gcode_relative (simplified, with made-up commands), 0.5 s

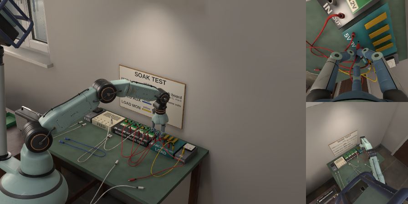R 592 -269 110, 0 -1 -100, 49 -87 1, 1, tips 0 -8 146, 6 4 145, -10 5 148. Base. Camera -760 -1142 1131, 74 51 -45, 58 -81 3

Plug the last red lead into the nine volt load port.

G91 G1 X1.4 Y4.2 Z-8.8 A0.0 B0.0 C0.0 S0.0
